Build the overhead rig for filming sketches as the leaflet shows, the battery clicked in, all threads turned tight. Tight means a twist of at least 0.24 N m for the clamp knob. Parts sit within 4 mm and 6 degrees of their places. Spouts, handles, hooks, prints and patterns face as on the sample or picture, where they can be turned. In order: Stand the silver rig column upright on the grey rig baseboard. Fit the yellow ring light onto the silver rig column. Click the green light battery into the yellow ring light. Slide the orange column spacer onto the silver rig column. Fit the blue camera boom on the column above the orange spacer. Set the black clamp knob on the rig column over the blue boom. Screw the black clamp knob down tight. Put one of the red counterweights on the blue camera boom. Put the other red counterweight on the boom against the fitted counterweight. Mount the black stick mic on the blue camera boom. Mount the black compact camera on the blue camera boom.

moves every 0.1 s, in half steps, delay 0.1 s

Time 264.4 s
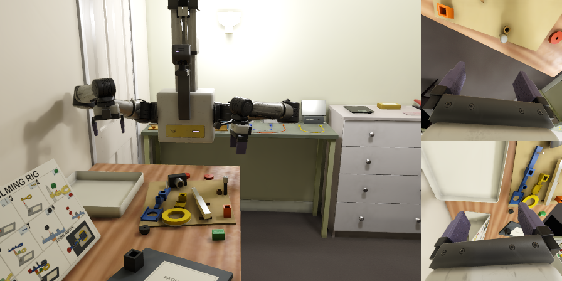C517 R395605610507600495598494521094e350580679 L524625619493600496482502598094e586597674

hold
R500498500 L500498500
R500492500e500492500 L500492500e500492500
R500484500e500484500 L500484500e500484500
R500478500e500476500 L500478500e500476500
R500472500e500472500 L500472500e500472500
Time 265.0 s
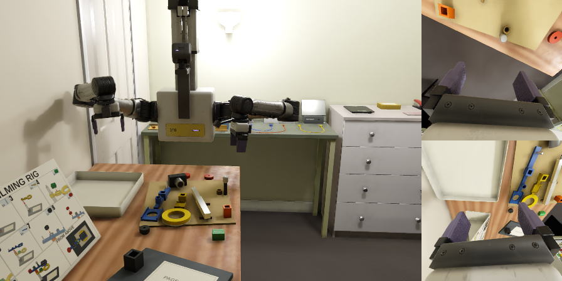C517 R395602610507600495598494521094e350577679 L524622619493600496482502598094e586594674

R500464500e500464500 L500464500e500464500
R500456500e500458500 L500456500e500458500
R500450500e500454500 L500452500e498454499
R500446500e503452499 L500446500e498452499
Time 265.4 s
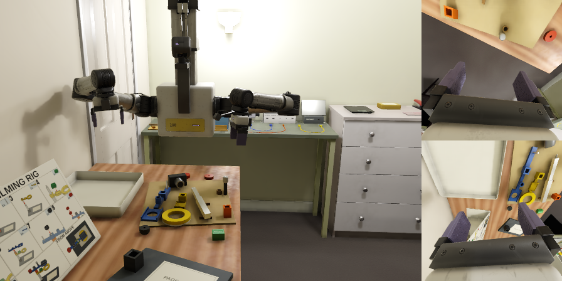C517 R395593610507600495598494521094e350569679 L524614619493600496482502598094e586586674

R500452500e503454499 L500452500e498454499
R500458500e500458500 L500458500e500458500
R500458500e500458500 L500458500e500458500
R500456500e500456500 L500454500e500456500
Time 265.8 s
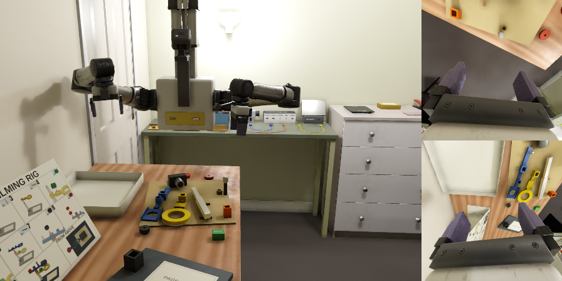C517 R395583610507600495598494521094e350559679 L524604619493600496482502598094e586577674

R500456500e500456500 L500454500e498456499
R500458500e500458500 L500458500e500458500
R500460500e500460500 L500462500e500460500
R500462500e500460500 L500462500e500460500
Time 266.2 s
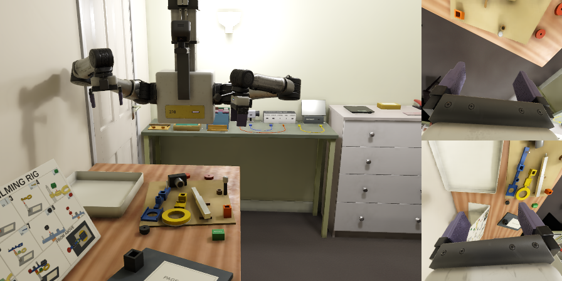C517 R395574610507600495598494521094e350551679 L524595619493600496482502598094e586568674

R500462500e500460500 L500462500e500460500
R500460500e500460500 L500460500e500460500
R500460500e500460500 L500460500e500460500
R500460500e500460500 L500458500e500460500
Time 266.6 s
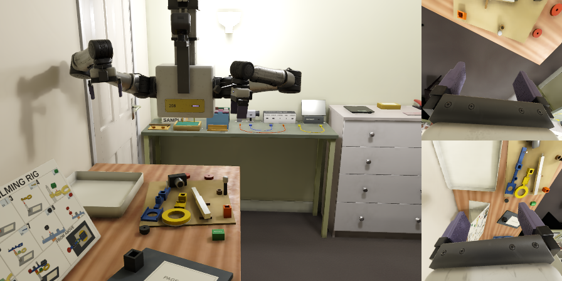C517 R395566610507600495598494521094e350542679 L524587619493600496482502598094e586559674

R500460500e501460498 L500460500e500460500
R500458500e501460498 L500460500e500460500
R500458500e501458498 L498460499e500460500
R500460500e500458500 L500458500e500460500
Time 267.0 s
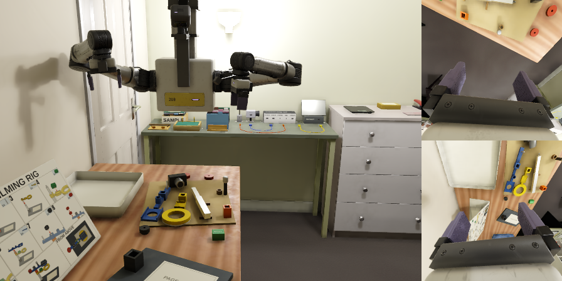C517 R395558610507600496598494521094e350534679 L524578619493600496482502598094e586551674

R500460500e500458500 L500458500e500458500
R500460500e500460500 L500460500e500458500
R500460500e500460500 L500460500e500460500
R500460500e500460500 L500460500e500460500
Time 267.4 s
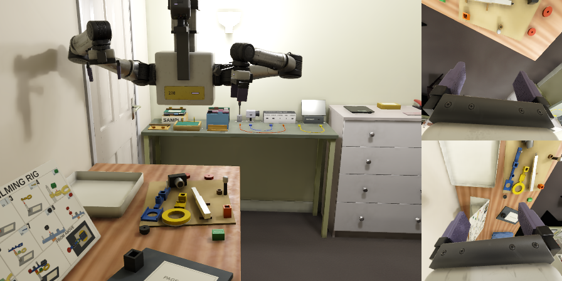C517 R395549610507600495598494521094e350525679 L524570619493600496482502598094e586543674

R500460500e500460500 L501460498e500460500
R500460500e500462500 L500462500e500460500
R500462500e500462500 L500462500e500462500
R500464500e500462500 L500462500e500462500
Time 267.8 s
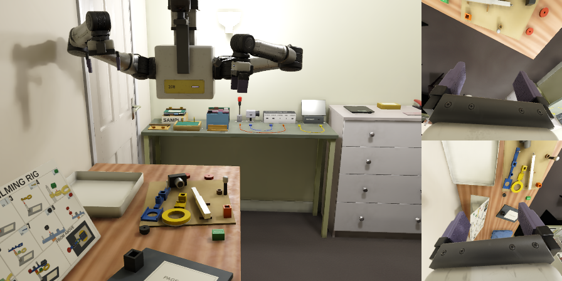C517 R395541610507600495598494521094e350517679 L524562619493600496482502598094e586534674

R500464500e500462500 L500464500e500462500
R500462500e500462500 L500462500e500462500
R500462500e500462500 L500462500e500464500
R500462500e500462500 L500462500e500464500
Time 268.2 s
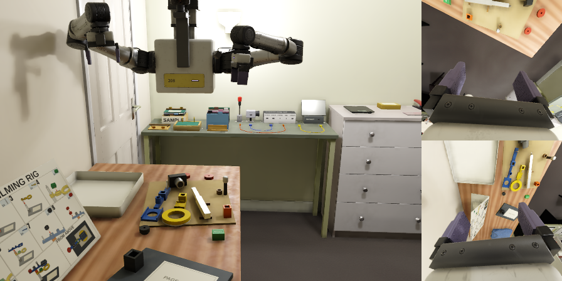C517 R395533610507600495598494521094e350509679 L524554619493600496481502598094e586527674

R500462500e500464500 L500464500e500462500
R500464500e498464499 L500464500e500462500
R500460500e500460500 L500458500e500458500
R500460500e500458500 L500460500e500460500
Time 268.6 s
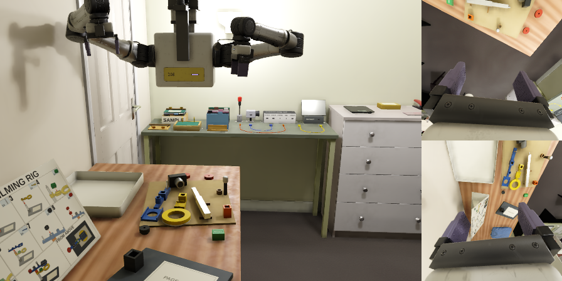C517 R395526610507600496598494521094e350501679 L524546619493600496482502598094e586519674

R500458500e500458500 L500458500e500460500
R500460500e500460500 L500462500e500460500
R500464500e498462499 L500464500e500462500
R500472500e497466501 L500472500e502466501
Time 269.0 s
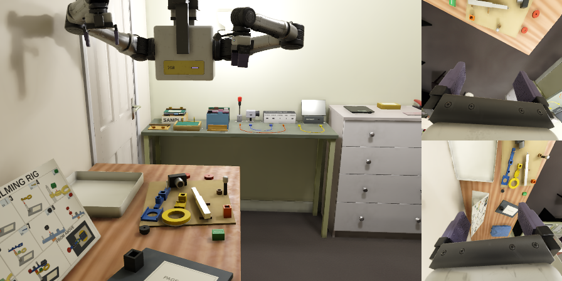C517 R395517610507600495598494521094e350493679 L524538619493600496482502598094e586510674

R500480500e497474501 L500480500e502474501
R500488500e498486499 L500488500e500484500
hold
hold
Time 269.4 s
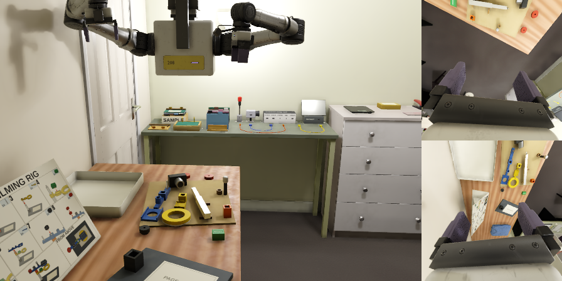C517 R395514610507600495598494521094e350490679 L524535619493600496481502598094e586507674

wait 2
B500500501
B502500506
B505500514
B508500525
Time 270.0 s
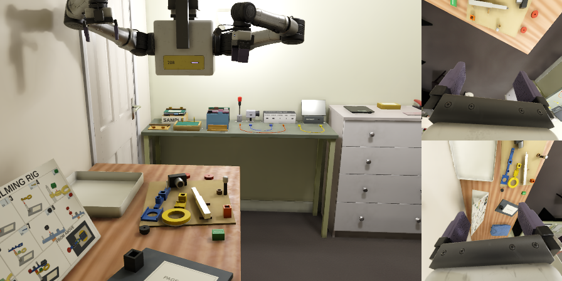C517 R397515609507600496597494522094e351490676 L525535619493600496481502598094e588507676

B511500535
B514499544
B518498552
L500500500 B521498561
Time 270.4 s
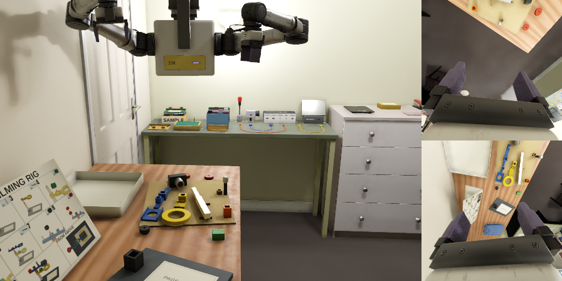C517 R412514598507600496595494532094e360490658 L539535622494600495470502595094e596507685

B523497568
B525496573
B526494578
B528491582
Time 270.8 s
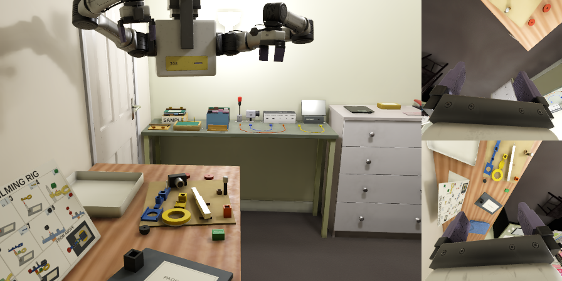C517 R442514581508600498587494550094e381490628 L562535629495600494452502588094e605507704

B528489584
B528488585
R500500500 B527487584
B526485583
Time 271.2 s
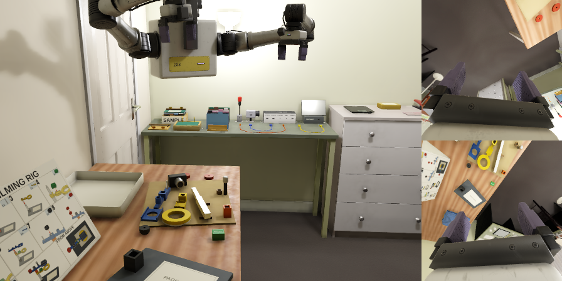C517 R480514568508600500572494569094e409490599 L584535644496600493432502573094e608507727

B524484581
B521484577
B519484572
B516485565
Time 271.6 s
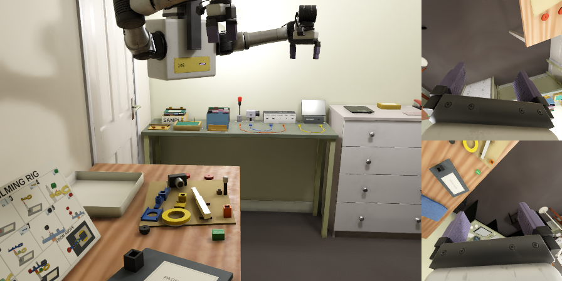C517 R515514565508600502554494584094e437490579 L599535663498600492417502556094e603507748

B513486558
B511487550
B509489542
B506492532
